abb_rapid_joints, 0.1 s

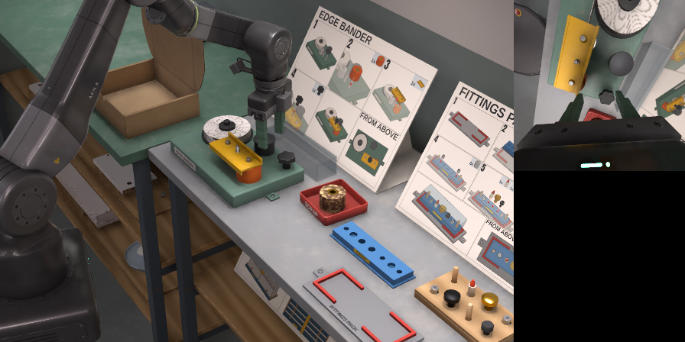R joints -32 52 67 0 60 -100, 607 265 120, 2 2 -100, 74 67 2, 60. Torso joints 478. Base. Camera 149 -1275 1095, 22 80 -55, 96 -28 -2
MoveAbsJ [-31.9,51.9,67.2,0.4,59.6,-100.2], vmax, fine, tool0;
g_MoveTo 60.0;
Set_torso [477.8];
Set_base [0.0,0.0,0.0];

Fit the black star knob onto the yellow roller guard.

MoveAbsJ [-30.3,54.2,63.1,0.3,62.0,-108.7], vmax, fine, tool0;
Set_base [-0.1,0.1,0.0];
